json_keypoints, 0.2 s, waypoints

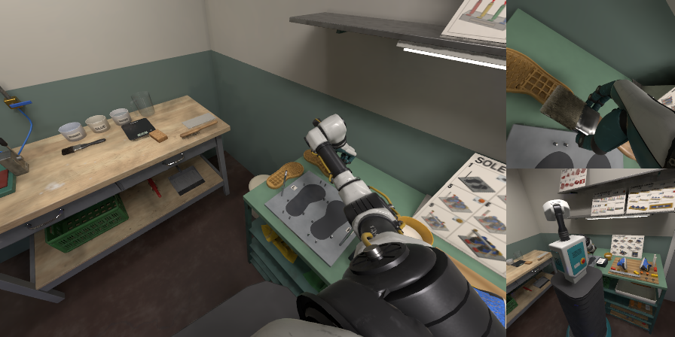R 384 -640 109, -9 11 -99, -15 -98 -9, 45, tips 16 15 124, 24 76 125, 7 75 125, -10 43 56, -22 42 51. Base. Head -30 45. Camera 65 -47 670, 61 -35 -71, -50 -87 0
{"arm": {"points": [395.2, -653.0, 228.1, 388.6, -608.1, 112.4, 379.1, -672.1, 106.3], "thumb": [15.7, 15.5, 124.5], "index": [24.0, 75.5, 125.4], "middle": [6.6, 75.4, 125.4], "ring": [-9.9, 42.7, 55.5], "little": [-21.8, 41.5, 50.9]}, "base": [0.0, 0.0, 0.000], "head": [-0.524, 0.785]}

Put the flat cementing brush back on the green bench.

{"arm": {"points": [347.0, -693.6, 207.4, 345.6, -659.1, 89.8, 333.1, -707.8, 86.4], "thumb": [18.2, 47.6, 116.4], "index": [22.6, 60.6, 122.4], "middle": [5.8, 58.8, 119.6], "ring": [-10.0, 42.9, 55.2], "little": [-21.0, 40.7, 51.9]}, "base": [-0.1, 0.1, 0.000], "head": [-0.522, 0.784]}
